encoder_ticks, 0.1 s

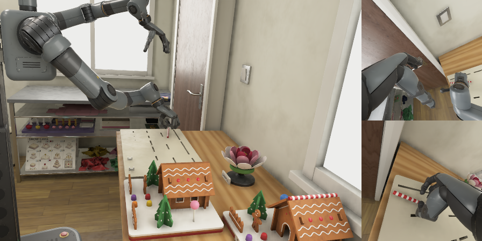R joints 40 8 -49 62 -1 -82 90, 653 -67 40, 0 0 -100, 78 -62 0, 9, tips 18 28 107, 25 64 109, 6 44 75, -13 40 67. L joints 98 54 -70 88 -104 80 -124, 606 36 428, 0 0 -100, -100 0 0, 96, tips 17 13 122, 29 -106 123, 6 -107 125, -18 -107 121. Torso joints 769. Base. Camera 28 -1312 513, 46 84 -29, 88 -46 8
2505,2143,1492,2752,2034,1119,3078,9,18,28,107,25,64,109,6,44,75,-13,40,67,3164,2667,1248,3049,863,2954,641,96,17,13,122,29,-106,123,6,-107,125,-18,-107,121,769,0,0,2048

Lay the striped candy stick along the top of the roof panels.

2505,2139,1491,2745,2032,1120,3084,9,18,29,107,25,64,109,6,44,75,-13,41,67,3164,2667,1248,3049,863,2954,641,96,17,13,122,29,-106,123,6,-107,125,-18,-107,121,769,0,0,2048
